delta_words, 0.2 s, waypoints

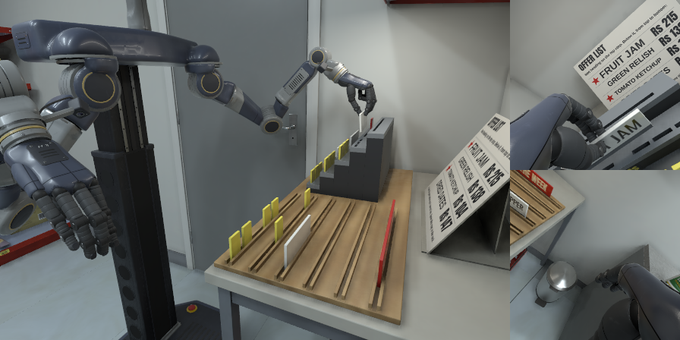R -258 203 383, 0 100 0, 88 0 -47, 96, tips 15 -12 123, 21 106 124, 4 106 125, -13 107 122, -28 104 102. L 356 113 995, 19 98 -6, -86 20 47, 2, tips 15 -39 124, 24 -55 125, 7 -55 125, -10 -43 56, -22 -41 51. Base. Camera 378, -1 29 96, 100 3 0

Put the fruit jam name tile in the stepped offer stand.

R right 0 tipaway 0 L right 25 down 4 away 46 tipright 1 close 2t501488496i499505498m499506497r500500500l501501501 B500500500
